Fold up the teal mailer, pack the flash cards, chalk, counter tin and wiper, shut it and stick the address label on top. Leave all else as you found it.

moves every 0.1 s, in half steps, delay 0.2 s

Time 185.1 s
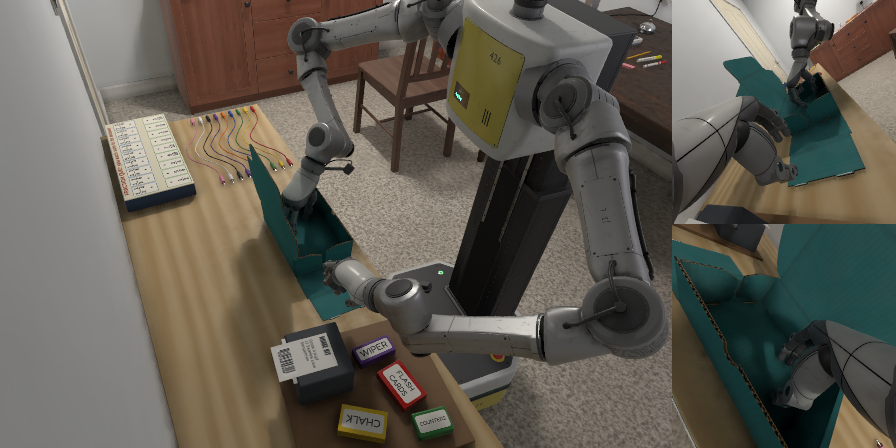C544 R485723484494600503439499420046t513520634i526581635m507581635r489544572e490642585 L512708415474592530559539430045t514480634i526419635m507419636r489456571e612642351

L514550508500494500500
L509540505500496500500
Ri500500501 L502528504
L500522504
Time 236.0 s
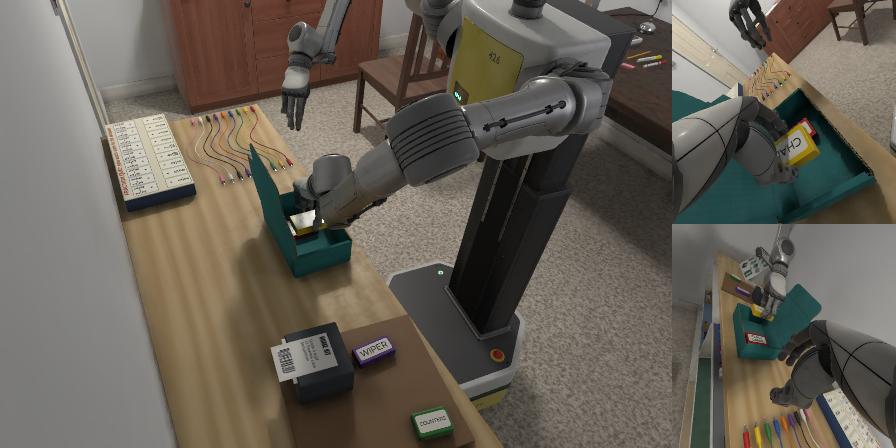C544 R482683544495597474482474405045t514520634i525581636m507581635r489544572e530590636 L494701463491600496541500409047t513482634i526419636m507419635r489454560e538594385

L503562499t501479496
L504556500t501479496
L503544499t501479496
L503530499t501479496
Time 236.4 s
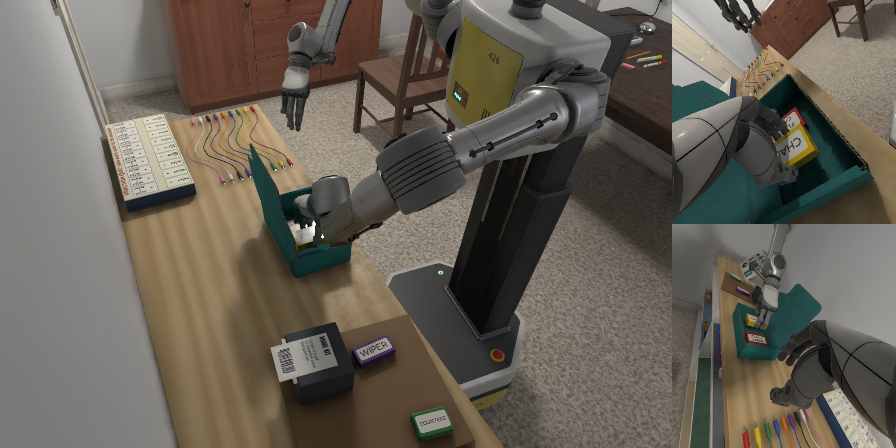C544 R482683544495597474482474405045t514520634i525581636m507581635r489544572e530590636 L494715463492600496542500409047t513482634i526419636m507419635r489454560e537607386

L503518499t501479496
Lt501479496
Lt501478496
Lt501478496
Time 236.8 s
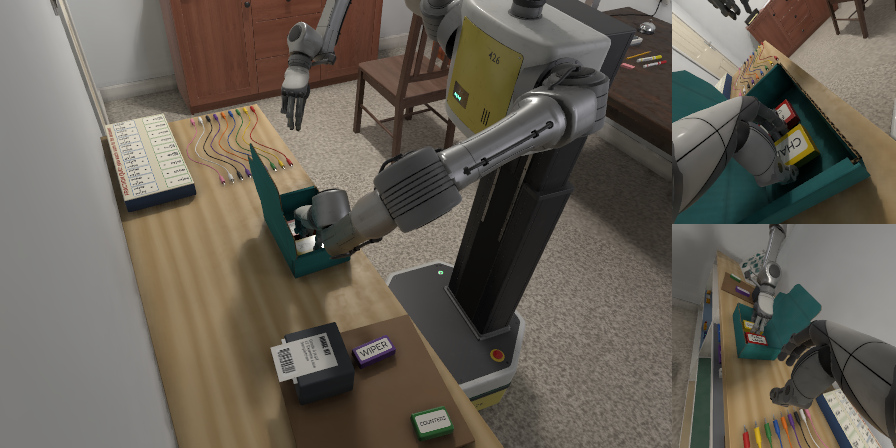C544 R482683544495597474482474405045t514520634i525581636m507581635r489544572e530590636 L494721463491600496542500409047t513483634i526420636m507420635r489454560e537612385

Lt501478496
Lt500489499i500505499m500505499
Lt500499500i500500501m499500500
Lt500501500i500499500m500499500
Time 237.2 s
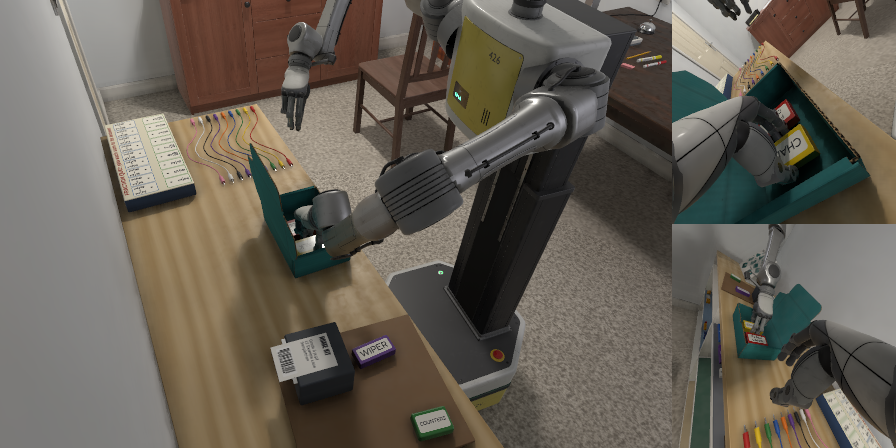C544 R482683544495597474482474405045t514520634i525581636m507581635r489544572e530590636 L494721463491600497542501409047t513483634i526420636m507420635r489454560e537613385

hold
Lt500500499i500499500m500499500
Li500498500m500498500
Lt499503500i500496500m500494500
Lt499504500m500493500
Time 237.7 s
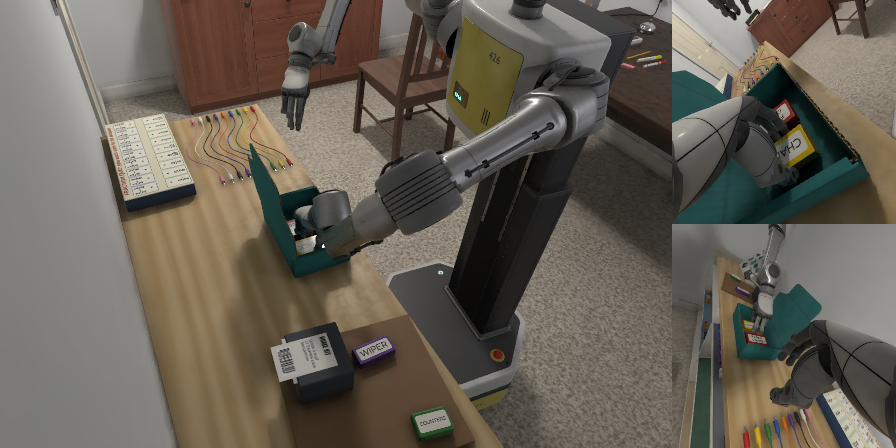C544 R482683544495597474482474405045t514520634i525581636m507581635r489544572e530590636 L494721463491600497542501409051t513485634i526418636m507419635r489454560e537613385

Lm500493500
Lt500500501i500499500
L503484499t500498500
L503460499
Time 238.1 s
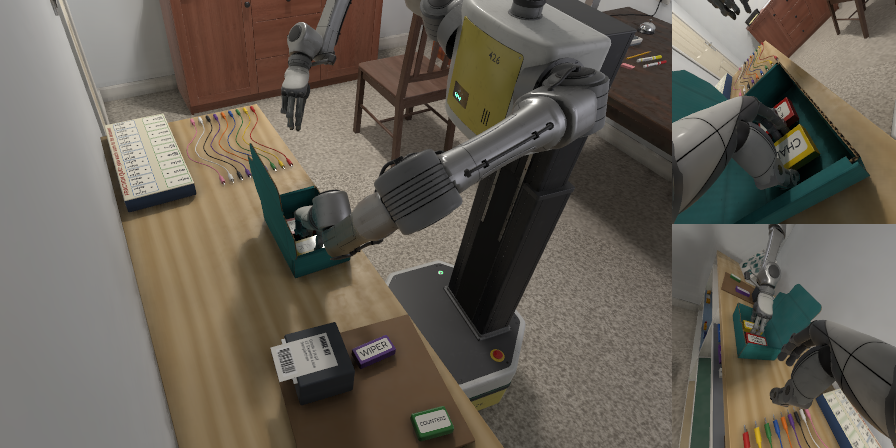C544 R482683544495597474482474405045t514520634i525581636m507581635r489544572e530590636 L494722463491600496542500409059t512489634i526415636m507413635r489454560e537613385

L503432499i500498500m500500501r500501503
L503408499t500499500m500501501r500502506
L505396491r500502508
L511398481t500499500m500501500r500502507
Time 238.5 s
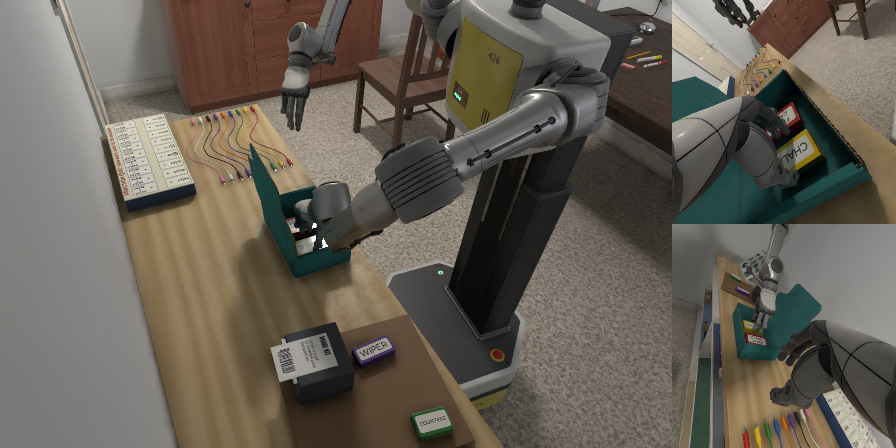C544 R482683544495597474482474405045t514520634i525581636m507581635r489544572e530590636 L494714463491600496542500409058t512487634i526414636m507411635r489454561e537605385

L523420458501502498500r500501505
L538454429501504498500
L547480407500506500500
L551492400500506500500
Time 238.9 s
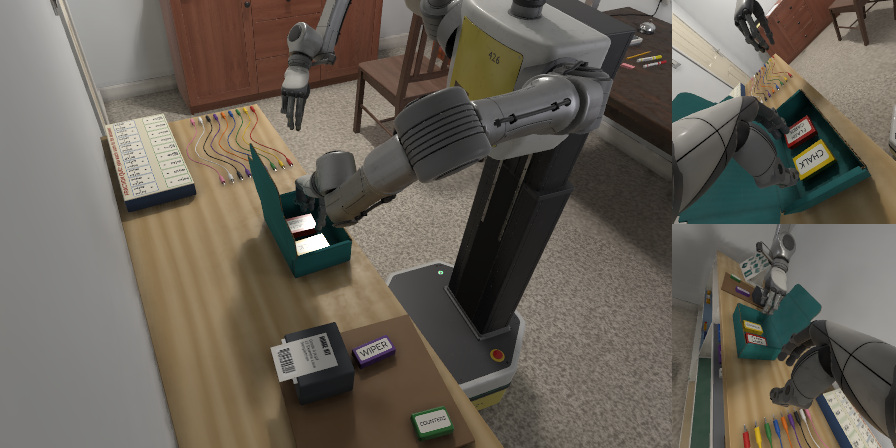C544 R482683544495596474482474405045t514520634i525581636m507581635r489544572e530590636 L496694459491600496541500409058t513486634i526412636m507412636r489457570e543586382

L553494401r500500501
L552496403499504497500
L554496404499506497500e592510441
L552498403498506499500e593512446
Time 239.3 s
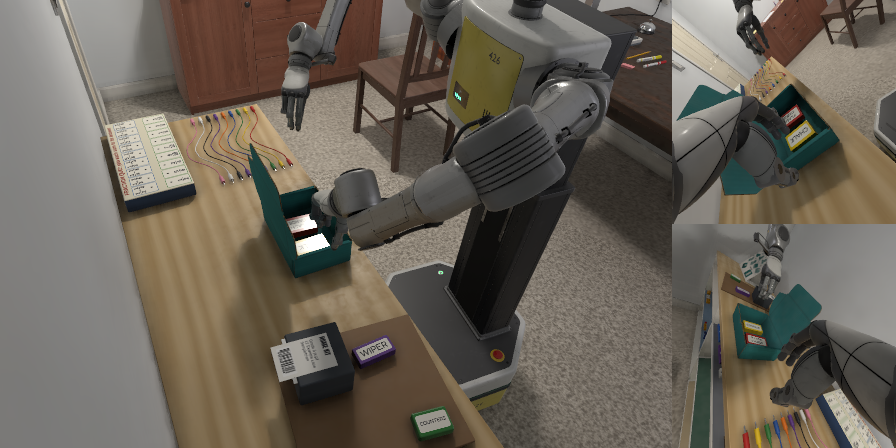C544 R482683544495597474482474405045t514520634i525581636m507581635r489544572e530590636 L508690437490599497538501407058t513486634i526412636m507412636r489457571e565584363

L552502398498504499500e592512455
L551502400499504497500e590510463
L551502400501506498500e585510472
L551502400e581506479
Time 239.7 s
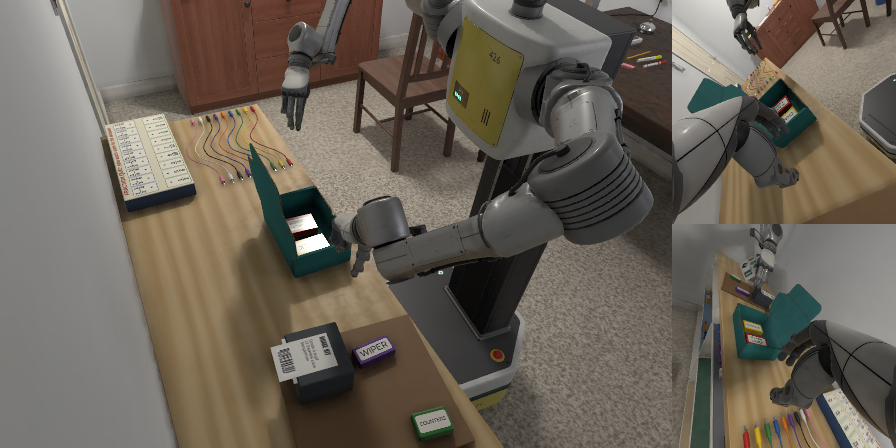C544 R482683544495597474482474405045t514520634i525581636m507581635r489544572e530590636 L519690416490599497534500406058t513486634i526412636m507412636r489457572e586586353

L551502400498504499500e579508482
L552504403498506499500e578518484
L552504403
L551502400499504497500
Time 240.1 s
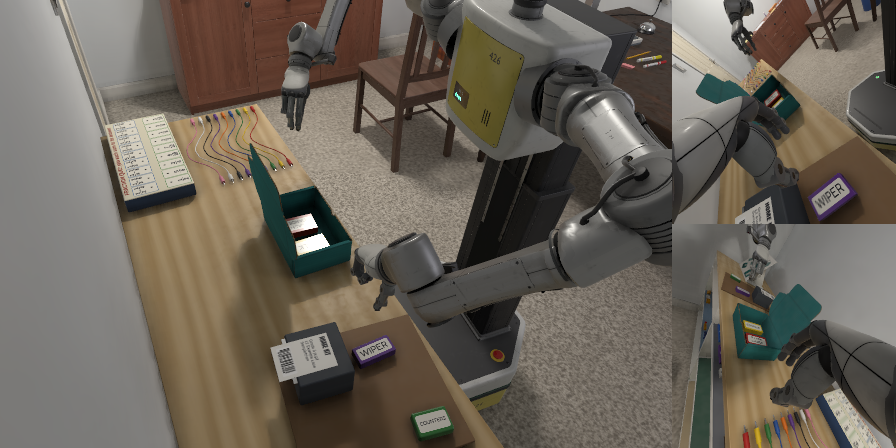C544 R482683544495597474482474405045t514520634i525581636m507581635r489544572e530590636 L529690396490599498531501405058t513486634i526412636m507412636r489457572e605588349

L551502400499504497500
L550502402498504499500
L551504404498504499500
L552508403498506499500
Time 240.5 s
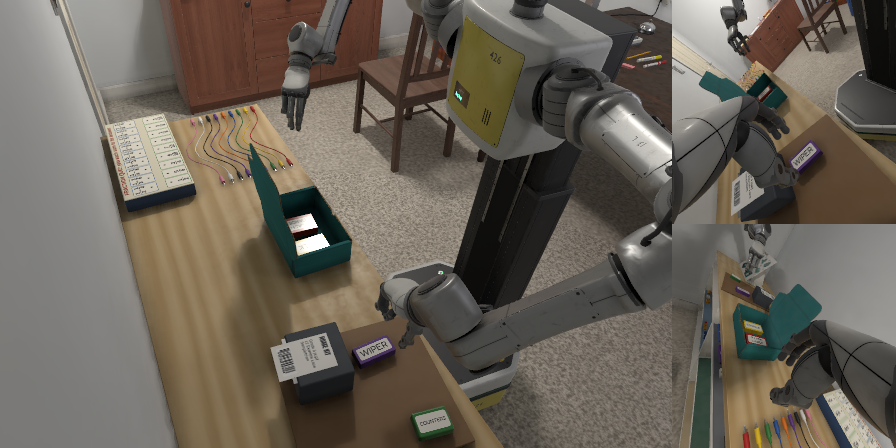C544 R482683544495597474482474405045t514520634i525581636m507581635r489544572e530590636 L540690375491600498527501404058t513486634i526412636m507412636r489457572e618589348

L549516403498506499500
L548524405498504499500
L538522429
L519512465498502499500
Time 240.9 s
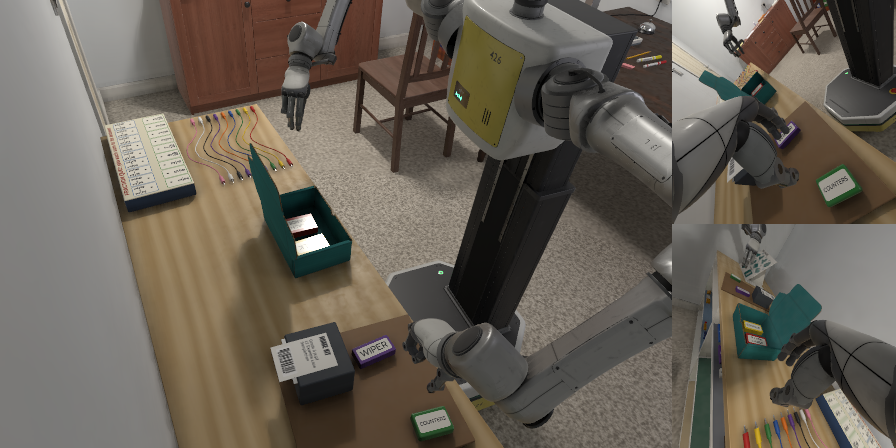C544 R482683544495597474482474405045t514520634i525581636m507581635r489544572e530590636 L551693354490600499524501403058t513486634i526412636m507412636r489457572e623591348

hold
hold
hold
hold
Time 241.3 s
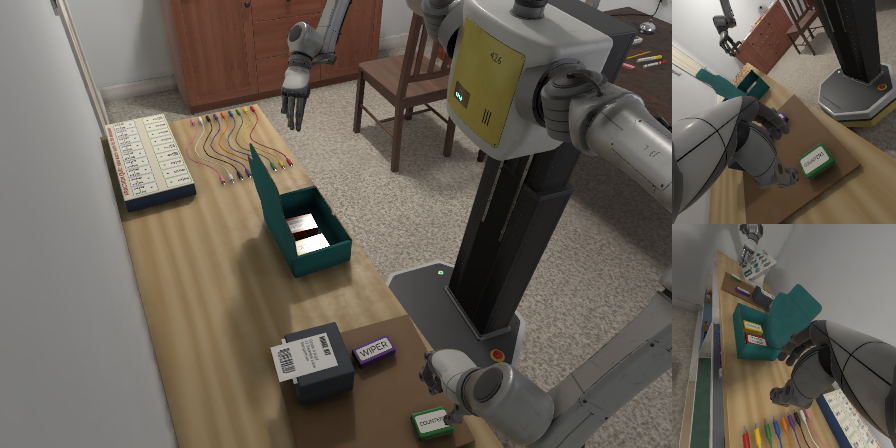C544 R482683544495597474482474405045t514520634i525581636m507581635r489544572e530590636 L554695347490600499522501403058t513486634i526412636m507412636r489457572e622592348

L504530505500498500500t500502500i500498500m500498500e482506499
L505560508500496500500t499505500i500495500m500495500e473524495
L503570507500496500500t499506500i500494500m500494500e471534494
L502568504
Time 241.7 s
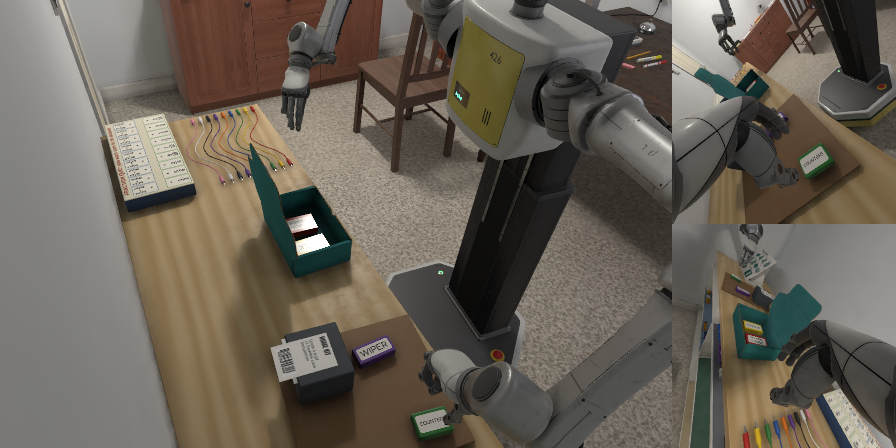C544 R482683544495597474482474405045t514520634i525581636m507581635r489544572e530590636 L554699348491600498523501403060t512487634i526411636m507411636r489457572e620594347

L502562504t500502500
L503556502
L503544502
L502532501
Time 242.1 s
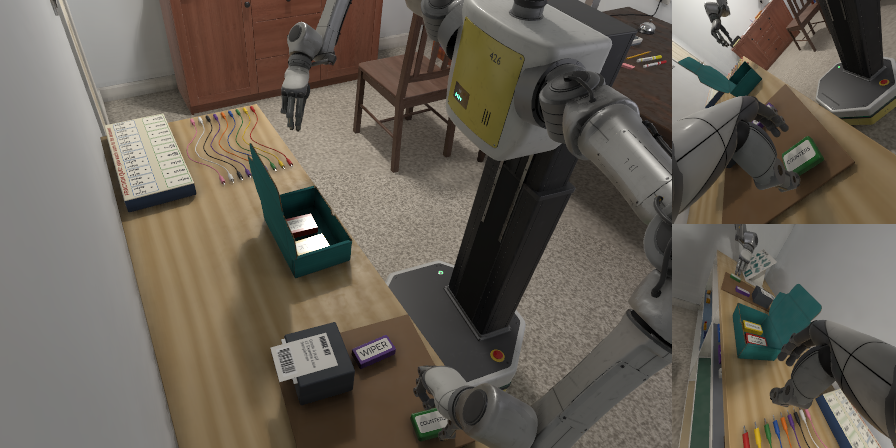C544 R482683544495597474482474405045t514520634i525581636m507581635r489544572e530590636 L555714348491600499525501403070t512492634i526406636m507406636r489457572e614602346

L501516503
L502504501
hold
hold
